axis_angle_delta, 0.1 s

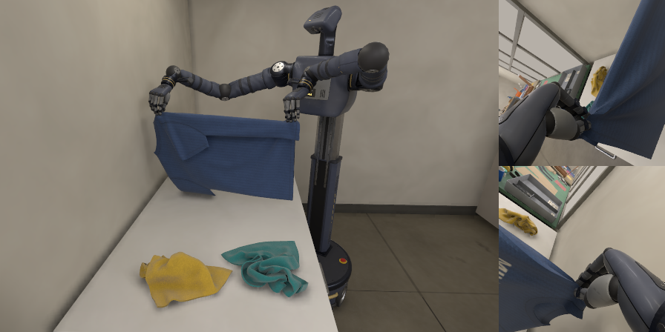R 613 -544 1232, 26 0 -96, 90 37 25, 0, tips 12 36 125, 17 53 126, 3 50 127, -12 47 122, -27 49 109. L 385 5 1232, 22 10 -97, -95 22 -20, 0, tips 15 -38 125, 22 -52 126, 4 -52 127, -13 -47 122, -28 -49 110. Base. Camera 1410 540 1487, -75 -54 -38, -59 81 0

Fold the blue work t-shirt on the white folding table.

right position: -1.8 -1.1 3.2; rotation: 0.42 -0.48 -0.77 4.9; gripper: 0.0; thumb: 0.6 3.3 -1.5; index: 0.3 -1.8 -0.8; middle: 0.2 -1.2 -0.6; ring: 0.0 0.0 0.0; little: -0.1 0.0 0.0
left position: 2.3 0.5 3.2; rotation: 0.09 -0.57 -0.82 4.9; thumb: 0.6 -4.7 -2.9; index: -0.4 2.9 -1.5; middle: 0.2 1.4 -0.9; ring: 0.0 0.0 0.0
base: 0.0 0.0 0.0
